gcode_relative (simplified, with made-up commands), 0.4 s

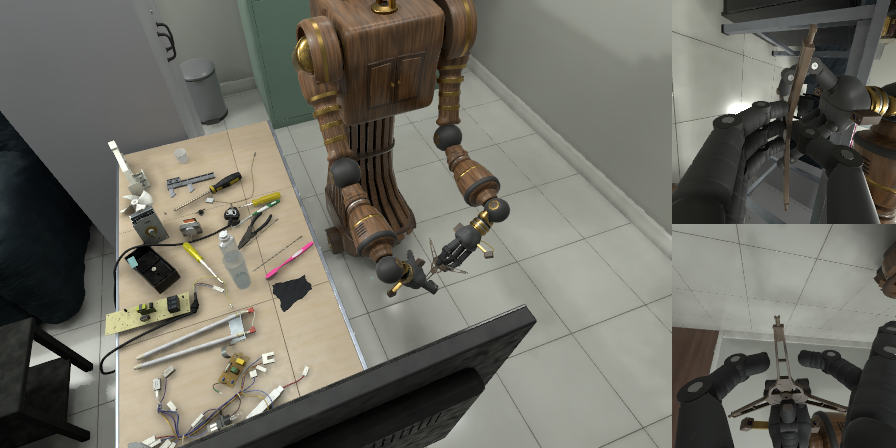R 625 -68 609, -11 66 -75, -97 -23 -7, 26, tips 0 -23 129, 23 97 134, 0 21 131, -23 102 129. L 611 -16 652, 22 -84 -49, 5 -49 87, 1, tips 0 13 144, 23 -4 145, 0 -6 146, -23 -4 145. Camera 1172 -513 1731, -60 17 -78, 33 94 -4

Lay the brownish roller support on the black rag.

T1 G91 G1 X0.0 Y0.0 Z-0.4 A-0.1 B0.0 C0.1 S16.9
T1 M100 (thumb) 0.0 5.5 0.0
T1 M100 (middle) 0.0 -5.1 0.1
T2 G91 G1 X0.0 Y0.0 Z0.0 A0.0 B0.0 C0.0 S0.0
